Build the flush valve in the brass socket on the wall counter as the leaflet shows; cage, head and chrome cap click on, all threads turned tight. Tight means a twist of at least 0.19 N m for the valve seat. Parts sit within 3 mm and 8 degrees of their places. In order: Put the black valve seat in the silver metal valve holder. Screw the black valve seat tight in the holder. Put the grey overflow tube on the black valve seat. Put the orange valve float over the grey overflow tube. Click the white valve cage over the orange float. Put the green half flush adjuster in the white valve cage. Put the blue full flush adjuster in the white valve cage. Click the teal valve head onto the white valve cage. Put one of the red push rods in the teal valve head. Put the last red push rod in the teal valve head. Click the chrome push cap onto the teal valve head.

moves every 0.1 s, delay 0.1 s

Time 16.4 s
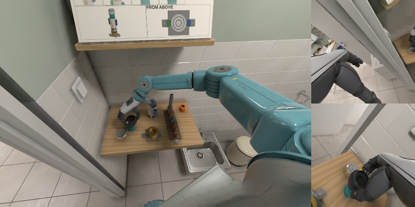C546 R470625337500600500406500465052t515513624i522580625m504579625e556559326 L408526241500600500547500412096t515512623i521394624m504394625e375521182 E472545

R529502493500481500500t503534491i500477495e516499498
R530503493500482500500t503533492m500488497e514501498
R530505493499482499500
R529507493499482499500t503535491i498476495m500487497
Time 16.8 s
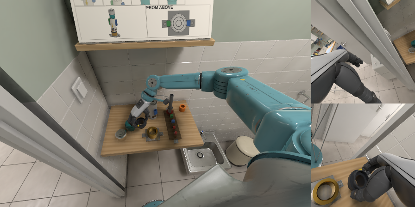C546 R481626334500600500418500443052t515513624i522580625m504579625e563559325 L408526241500600500547500412096t515512623i521394624m504394625e375521182 E472545

R528508494500483500500t503536491
R522507495500486500500
R516505496500490499500
R508503498500495499500
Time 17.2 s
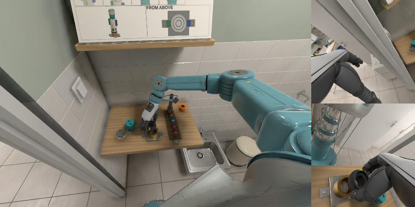C546 R494629331499600500437500423052t516513624i521580625m504579625e568561324 L408526241500600500547500412096t515512623i521394624m504394625e375521182 E472545

hold
hold
hold
R499503501500496500500
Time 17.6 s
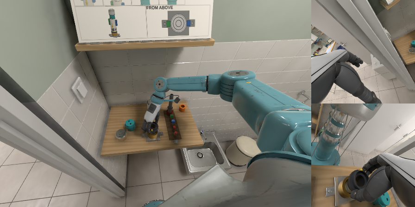C546 R496630331500600500440500420052t516513624i521580625m504579625e569561324 L408526241500600500547500412096t515512623i521394624m504394625e375521182 E472545

R498507501500492500500
R498512501500494500500
R500514500
R500514500t502537491i500475495m501487497
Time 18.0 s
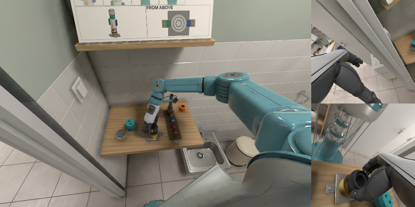C546 R496634331500600500446500416052t516513624i521580625m504579625e565563324 L408526241500600500547500412096t515512623i521394624m504394625e375521182 E472545

R500511500
R500507500
R500502500500502500500
R500502501500511500500e509495500
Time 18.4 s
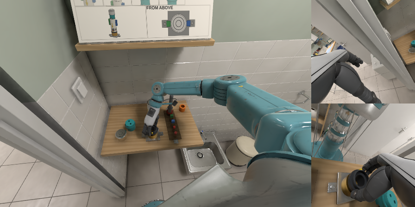C545 R496638331500600500446500416052t515513624i522580625m504579625e564565324 L408526241500600500547500412096t515512623i521394624m504394625e375521182 E472545

R500502501500524500500
R501502501501537500500t502536491i498476495
R501502502500545500500
R501502502500543500500
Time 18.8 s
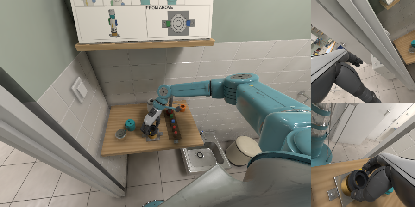C545 R495638331501600501417501444052t515513624i522580625m504579625e572563323 L408526241500600500547500412096t515512623i521394624m504394625e375521182 E472545

R501502502500537500500
R501502502500534500500
R501502501500533500500
R500502501500532501500t503537491i499475495e514512490
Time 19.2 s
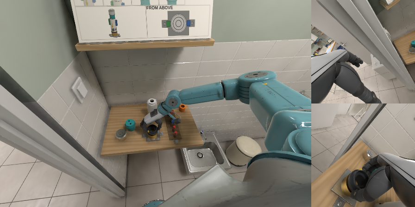C545 R496638332501600500401501489052t515513624i521580625m504579625e582560320 L408526241500600500547500412096t515512623i521394624m504394625e375521182 E472545

R500502501500532501500e514527485
R500502500500538500500e510536481
R501503501500546499500
R501502501501551500500
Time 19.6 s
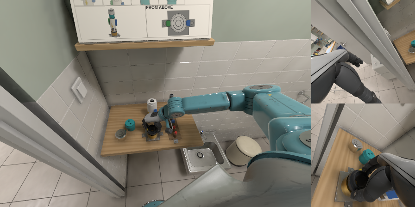C546 R496638331501600499411501546052t515512624i521579625m504578625e587569314 L408526241500600500547500412096t515512623i521394624m504394625e375521182 E472545

R501502502501553500500
R501502502501553500500
R501502501501553500500
R501502501501553500500t503537491i499478495m500489497e457527495
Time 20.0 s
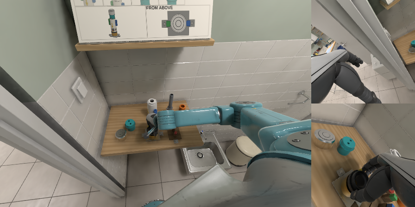C545 R496638332500600499459501591052t515512624i521579625m504578625e580583310 L408526241500600500547500412096t515512623i521394624m504394625e375521182 E472545

R501502501501552499500
R501502501501543499500
R501502501500530499500
R499501500500521500500t505538490i499478495e480497505
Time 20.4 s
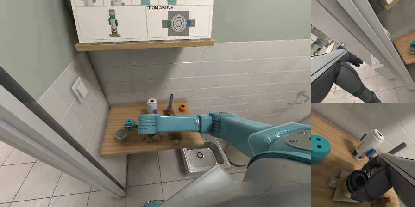C545 R497638331500600500534500594052t514511624i521578625m504577625e563593307 L408526241500600500547500412096t515512623i521394624m504394625e375521182 E472545

R500501501501515500500e486480520
R501501501501508499500
hold
R501501502500501500500
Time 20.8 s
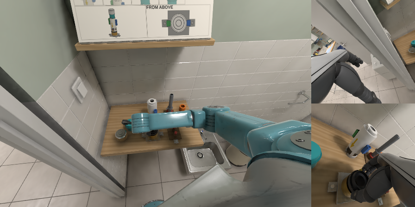C546 R497638331500600500550500587052t514512624i521579625m504578625e557589311 L408526241500600500547500412096t515512623i521394624m504394625e375521182 E472545

hold
hold
R500500500500500500500
hold
hold
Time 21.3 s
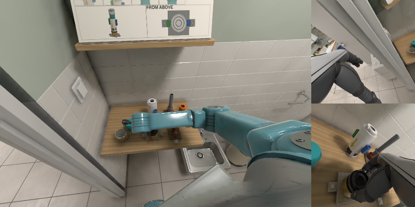C545 R496638331500600500550500587052t514512624i521579625m504578625e557589311 L408526241500600500547500412096t515512623i521394624m504394625e375521182 E472545

hold
R500500500
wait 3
R500501501500499500500t503528495i499482497m501491498
R501502502500498500500t501510499i500494499m500497499
R501501502500497500500t500499500i500501500m500501500
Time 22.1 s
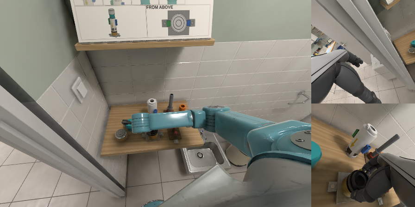C546 R496638331500600500549500587052t515512624i521579625m504578625e557589311 L408526241500600500547500412096t515512623i521394624m504394625e375521182 E472545

R500501502500495499500i500502500m500502500
R500501501500486499500t499499500i500502500m500503500
R500501501500474500500i500503500m500503500
R500501501500461501500t500496500i500506500m500506500
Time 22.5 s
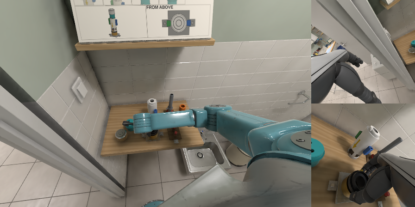C546 R497638331500600500539500592057t515508624i521581625m504579625e559588312 L408526241500600500547500412096t515512623i521394624m504394625e375521182 E472545

R500500500500452500500t500494500i500508500m500508500e541475508
R500499500500448500500i500505500
R500500500499447500500t500499500
R501500499499446501500
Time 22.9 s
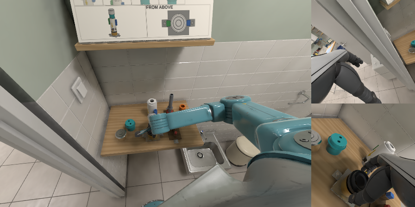C546 R496638332501600500475500597069t515503624i521588625m504587625e575579315 L408526241500600500547500412096t515512623i521394624m504394625e375521182 E472545

R501499499499447501500t500502500e527468503
R500499500499452501500t500502500
R499499500499457501500
R500499500499461501500e494472512
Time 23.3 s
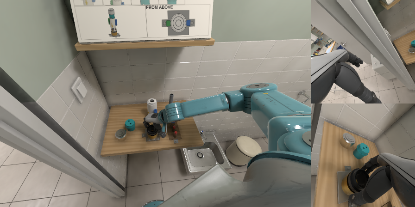C546 R497638331501600500415501553069t515504624i521588625m504588625e586566316 L408525241500600500547500412096t515512623i521394624m504394625e375521182 E472545

R500499501499467501500
R500499502500471501500
R500499501500471500500
R499499501500468500500e489506503
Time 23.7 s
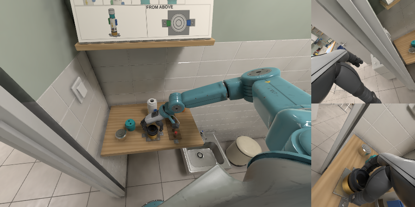C546 R497638331501600500400501504068t515505624i521588625m504588625e583557320 L408525241500600500547500412096t515512623i521394624m504394625e375521182 E472545

R499500500499464500500e487518500
R499500499499461501500
R500500499500455501500
R500500500500450500500
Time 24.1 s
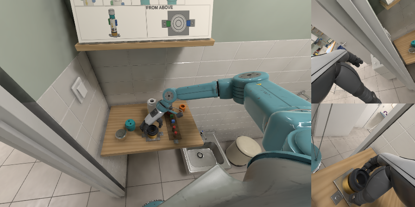C546 R497638332501600500408501461068t515505624i521588625m504588625e577562321 L408526241500600500547500412096t515512623i521394624m504394625e375521182 E472545

R499500500500448500500
R499500500500447500500e449501507
R500500500501446499500
R500499501501446499500
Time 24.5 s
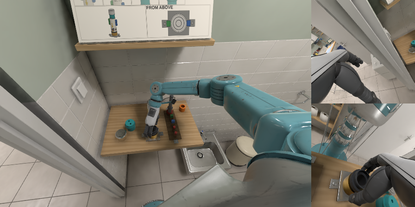C546 R496638331499600499467499405068t515505624i521588625m504588625e558565324 L408526241500600500547500412096t515512623i521394624m504394625e375521182 E472545

R500500501501447499500e454493498
R500500501501448499500
R501500502502456499500
R501500502502466499500e483494498
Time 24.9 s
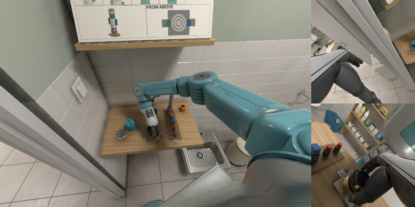C546 R496638331499600499544499410068t515505624i521588625m504588625e540563324 L408525241500600500547500412096t515512623i521394624m504394625e375521182 E472545

R500500501501480499500
hold
hold
hold
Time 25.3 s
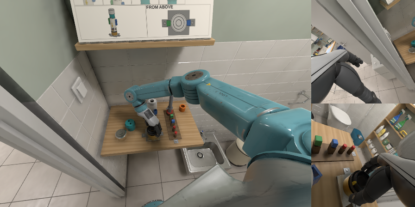C546 R496638331500600500570500429068t515505624i521588625m504588625e535561323 L408525241500600500547500412096t515512623i521394624m504394625e375521182 E472545

R501501500500502500500t500506500i500495500m500495500
R500500500501503501500
R500500500501504501500i500495500m500495500
R500500501500504500500t500505500i500495500m500495500
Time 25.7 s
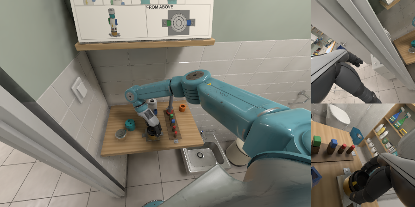C546 R496638331499600501568501427060t515510624i521584625m504584625e536561323 L408525241500600500547500412096t515512623i521394624m504394625e375521182 E472545

R500500500500504500500t500505500i500497500m500499500
R500500500500505500500t501518498i500488499m500495499
R500500500500513500500t502533493i499479497m501490498
R500500500500524500500t503537490i499475495m501487497
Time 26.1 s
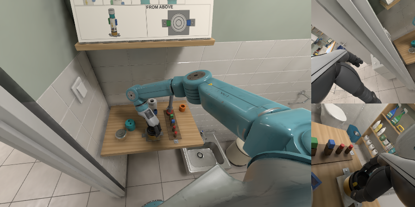C546 R496638331500600500562501422054t515513624i522581625m504582625e536562324 L408525241500600500547500412096t515512623i521394624m504394625e375521182 E472545

R499500499500536500500t503531493i499479496m500489498e519502503
R499500499500545500500t502527495i499481497
R499500499500549500500t501520497i499485498m500491499
R499500500500550501500t500514498i499489499m500494500e543501502
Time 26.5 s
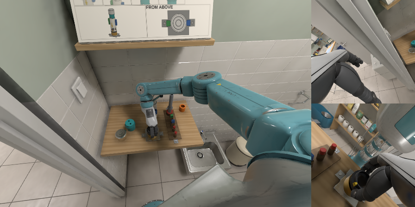C546 R497638331501600501510501400052t516514624i522581625m504582625e544563325 L408525241500600500547500412096t515512623i521394624m504394625e375521182 E472545

R499500501500550501500t500510499i499492499m500495500
R499500501500550501500t500507500i499493500m500496500
R499501502500550500500t499505500i499495500m500497500e546495494
R499501502501550500500m500496500
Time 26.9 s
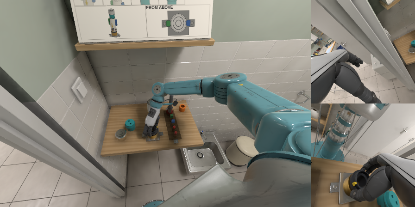C545 R496638331501600500440501420054t517513625i522582626m504582625e564564324 L408526241500600500547500412096t515512623i521394624m504394625e375521182 E472545

R500501503501546501500t499510499i499492499m500495499
R500501503501542501500t499514498i499489499m500494499e526485496
R500501503501538500500t499517497i499487498m500493498
R501500503501532500500t498516498e509483500
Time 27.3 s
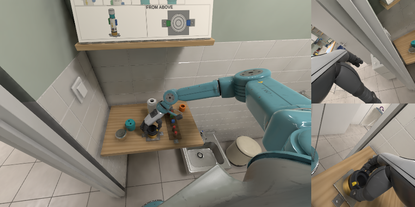C545 R496638331501600500403501475053t517514625i522581626m504582625e579559322 L408525241500600500547500412096t515512623i521394624m504394625e375521182 E472545

R501500503501527501500t498514498i498489499m500494499
R501501503501525500500t498513498i498490499m500495499
R501501502500527500500t498512498i498491499
R501501503501531500500t498511499
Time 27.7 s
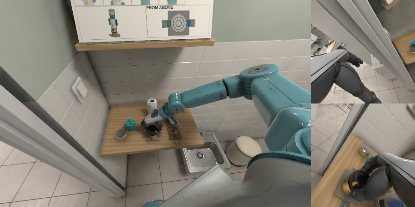C545 R496638330501600499401501516053t517513624i522581625m504581625e582555321 L408526241500600500547500412096t515512623i521394624m504394625e375521182 E472545

R501501503502534499500
R502500504502540499500e499523493
R502501504501546499500e490524496
R502501504501550499500e480526499
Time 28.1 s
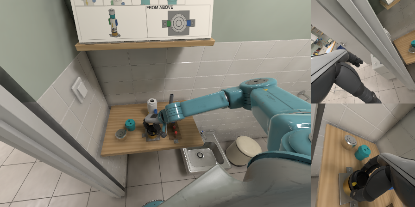C545 R496638330500600498424501565053t517513624i521581625m504581625e585565317 L408526241500600500547500412096t515512623i521394624m504394625e375521182 E472545

R502500503502551499500t498513498e471526500
R503500503502551499500
R503500503501550499500
R503500502501544498500e464521497
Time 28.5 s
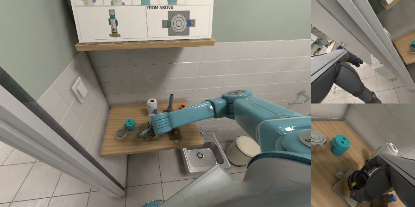C546 R496639331499600499488501599054t517512624i521580625m504581625e574576317 L408526241500600500547500412096t515512623i521394624m504394625e375521182 E472545

R503500501501535498500
R503500501501521498500
R503500501501509498500t497513499i500494500m500497500
hold
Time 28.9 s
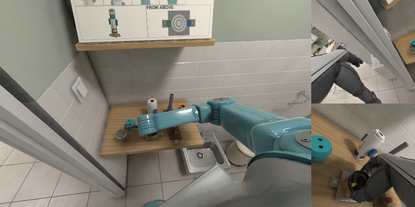C546 R496638331499600499529501596054t516512624i521580625m504580625e562583315 L408526241500600500547500412096t515512623i521394624m504394625e375521182 E472545

R503500500500500499500t497512499
Rm500498500
R500500500500500500500t498511499
hold
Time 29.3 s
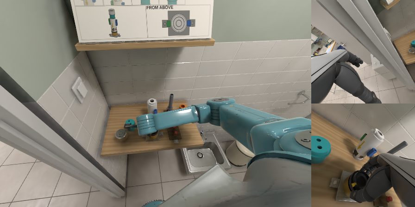C546 R496638331498600499531501595054t516512624i522580626m504581625e561583315 L408526241500600500547500412096t515512623i521394624m504394625e375521182 E472545

R501500500
hold
hold
R500500500500500500500
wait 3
R502500500500498498500t500507500i499497500m500498500
R503500501500496497500t500501500i500499500m500499500
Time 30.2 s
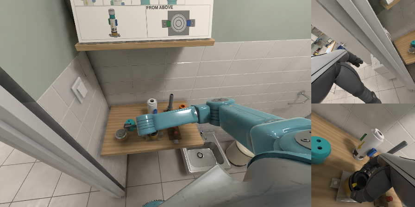C546 R495638331498600500532501595054t515512624i522580626m504581626e561584315 L408526241500600500547500412096t515512623i521394624m504394625e375521182 E472545

R504500501500495498500t500499500i500501500m500501500
R504500500500494499500t499499500i500502500m500502500
R503500500500486499500t498499500i500503500m500503500
R502500501500476500500t498498500i500503500m500504500
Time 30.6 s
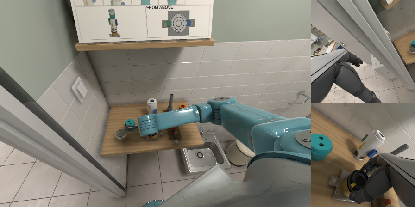C546 R496638331501600500523500597058t517509625i522582626m504582626e562583315 L408526241500600500547500412096t515512623i521394624m504394625e375521182 E472545

R501500501500463500500t499495500i500507500m500506500
R501500500500454500500t499495500i500505500e538475504
R501500499500450500500t500497500i499504500
R500500499499449501500t500500499
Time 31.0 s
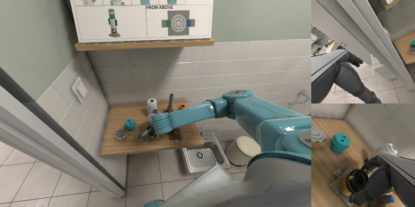C546 R497639331502600501467500594068t515504625i522588626m504588626e574576317 L408526241500600500547500412096t515512623i521394624m504394625e375521182 E472545

R500499500499449501500t500501500e527471500
R500499500499450501500
R500499500499456501500
R500499500499462501500
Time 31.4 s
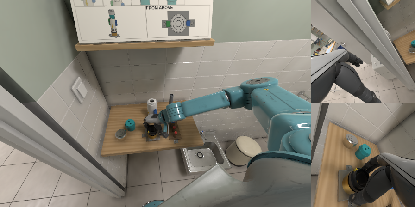C546 R497639331502600501416501554069t515505624i521588626m504588626e585564317 L408526241500600500547500412096t515512623i521394624m504394625e375521182 E472545

R499499500499466501500e486468514
R499499501500471501500
R500499503500476500500
R500500502500478500500e492501503
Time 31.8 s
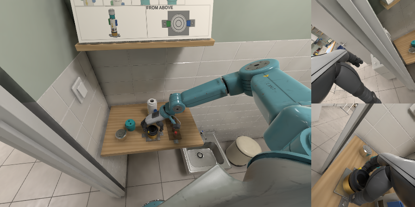C546 R497639331500600501400500502069t515505625i521589626m504588626e581552322 L408526241500600500547500412096t515512623i521394624m504394625e375521182 E472545

R499500501500477500500e501517497
R501500500500470500500
R501500500500460500500
R499500499499453500500
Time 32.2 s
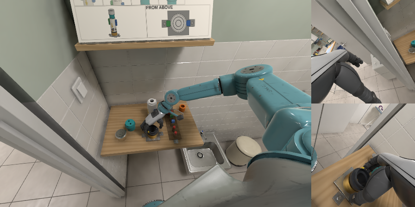C546 R497638332500600501407501462069t515505625i521589626m504588626e579556322 L408526241500600500547500412096t515512623i521394624m504394625e375521182 E472545

R499500499499450500500
R499499500500449500500
R500500500500449500500
R500500500501449500500e451500503
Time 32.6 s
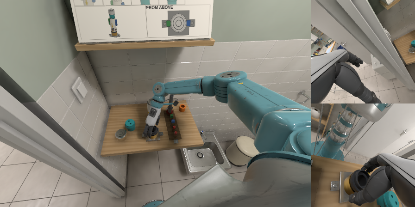C546 R497638331499600500457499410069t515505625i521589626m504588626e564562324 L408526241500600500547500412096t515512623i521394624m504394625e375521182 E472545

R500500501501449500500
R500500501501449499500
R500501501501449499500e460494497
R500500502502454499500
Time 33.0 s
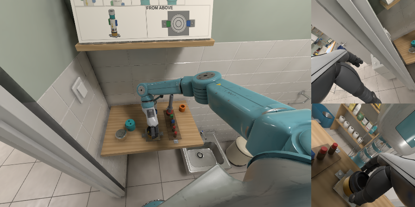C546 R497639331498600498522499402069t515505625i521589626m504588626e545563325 L408526241500600500547500412096t515512623i521394624m504394625e375521182 E472545

R500499502502464499500
R500500501501476499500e488494497
hold
hold
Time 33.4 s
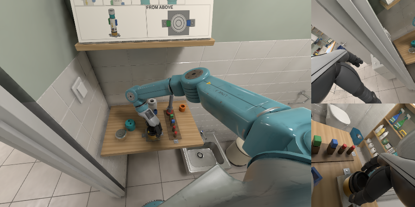C546 R497638331499600499571500429069t515505625i521589626m504588626e535560324 L408526241500600500547500412096t515512623i521394624m504394625e375521182 E472545

R500500500500500500500
R500500500
hold
R500500500501501500500t500504500i500496500m500495500
R500500500501502500500i500491500
R500500500501503500500t500504500m500495500
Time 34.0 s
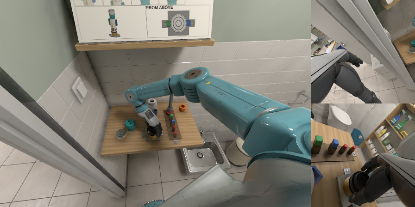C546 R497638331500600499571500429067t515505625i521588626m504588626e535560324 L408526241500600500547500412096t515512623i521394624m504394625e375521182 E472545

R500500500501504500500t500504500i500497500m500495500
R500500499500504500500t500504500i500498500
R499500499500504500500t500504500i500500499
R499500500500509500500t500506499i500495499m500497499
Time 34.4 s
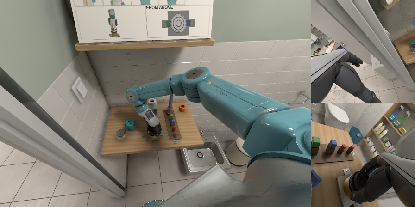C546 R497638331500600500567501426057t515510625i521581626m504582626e535560324 L408526241500600500547500412096t515512623i521394624m504394625e375521182 E472545

R499500500500519500500t501522497i500486498m500492498
R498501500500530500500t503536492i499476496m500487497
R498500500500541500500t503533493i499478496e523502504
R498500500500548500500t502527495i499480497
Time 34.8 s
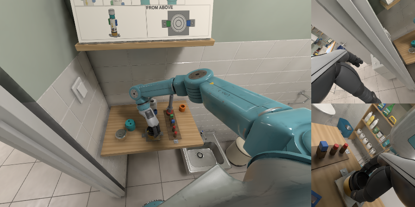C546 R497639331500600501544501410052t515513624i522580625m504581625e539561324 L408526241500600500547500412096t515512623i521394624m504394625e375521182 E472545

R498501500500550501500t500520497i499484498m501490498
R498500500500550501500t499514498i499488499m501492499e544499501
R499501501500550501500t498510499i499491499m501494499
R499501502500550501500t498507499i499493499m500495499
